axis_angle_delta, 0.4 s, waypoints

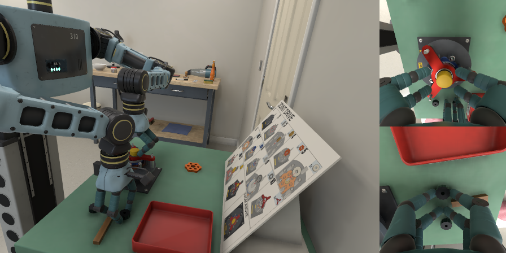R 405 -203 15, 0 0 -100, -3 -100 0, 21, tips 19 -19 131, 19 19 131, -19 7 128, -19 -7 128. L 364 -37 82, 0 0 -100, 100 5 0, 38, tips 19 27 112, 19 -27 112, -19 -27 111, -19 27 112. Base. Camera 647 -584 403, -20 92 -34, 97 24 9

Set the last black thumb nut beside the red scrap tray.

right position: 0.0 0.0 0.5; gripper: 3.7; thumb: 0.0 -0.7 0.0; index: 0.0 0.9 0.0; middle: 0.0 1.4 0.2; ring: 0.0 -1.4 0.2
left position: -0.1 0.0 -1.0; rotation: -0.88 0.32 0.35 0.5; gripper: 3.8; thumb: 0.0 0.0 0.0; index: 0.0 0.0 0.0; middle: 0.0 0.0 0.0; ring: 0.0 0.0 0.1
base: 0.0 0.0 0.0
